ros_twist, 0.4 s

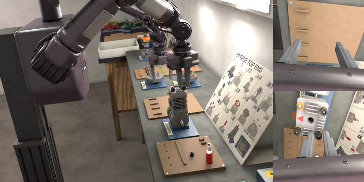R 499 -20 192, 0 0 -100, 96 29 0, 18. L 454 254 129, 0 0 -100, 100 1 0, 69. Base. Camera 278 -1108 630, 3 93 -38, 99 -8 -11

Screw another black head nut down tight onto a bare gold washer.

right_twist: {linear: {x: 0.002, y: 0.000, z: -0.002}, angular: {x: 0.00, y: 0.01, z: 1.53}}
right_gripper: {position: 0.018}
left_twist: {linear: {x: 0.000, y: 0.000, z: 0.000}, angular: {x: 0.00, y: 0.00, z: 0.00}}
left_gripper: {position: 0.069}
cmd_vel: {linear: {x: 0.000, y: 0.000}, angular: {z: 0.000}}
